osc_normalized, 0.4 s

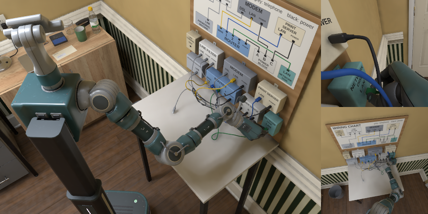R 195 -813 117, 38 -66 -64, -84 -54 6, 1, tips 16 35 124, 16 58 126, 7 45 63, -10 43 56, -22 42 51. Base. Camera -626 -486 1248, 64 11 -76, 8 -99 -8

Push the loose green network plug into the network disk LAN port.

[0.003, -0.007, -0.003, 0.000, 0.000, 0.000, 1.00, 0.000, 0.000, 0.000, 0.000, 0.000, 0.000, 0.000, 0.000, 0.000, 0.000, 0.000, 0.000, 0.000, 0.000, 0.000, 0.000, 0.000, 0.000]
